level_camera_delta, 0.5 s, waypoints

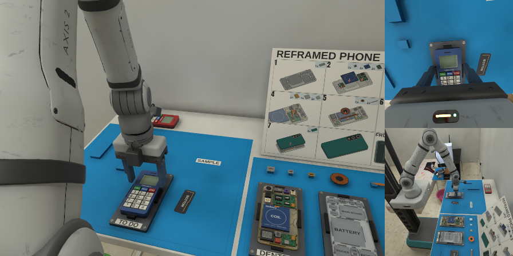R -139 478 523, 0 100 0, 96 0 -26, 72. Camera 518, -3 54 84, 100 6 0

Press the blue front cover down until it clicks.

R501501503500500500473
